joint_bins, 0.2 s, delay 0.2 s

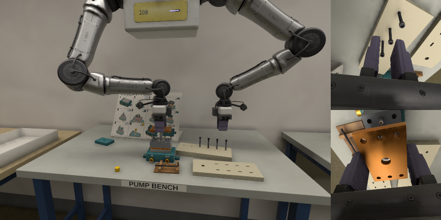R joints 28 16 -113 111 20 -86 23, 90 -3 1008, 0 1 -100, -100 2 0, 58. L joints 11 59 -110 120 -7 -61 18, 4 276 990, 0 0 -100, 100 7 0, 20. Torso joints 708. Base. Camera 817 111 1240, -97 -13 -21, -13 99 -1

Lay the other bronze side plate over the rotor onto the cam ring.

126 127 127 119 126 136 126 130 128 128 128 128 128 128 128 53 128 128 128 128
